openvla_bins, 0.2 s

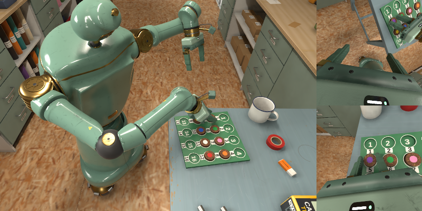R 224 43 891, 68 33 65, 29 70 -66, 37. L 168 -190 944, 20 87 45, -60 47 -65, 110. Camera 709, 0 -69 -73

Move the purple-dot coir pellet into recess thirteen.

121 122 121 128 128 128 76 128 128 128 128 128 128 255
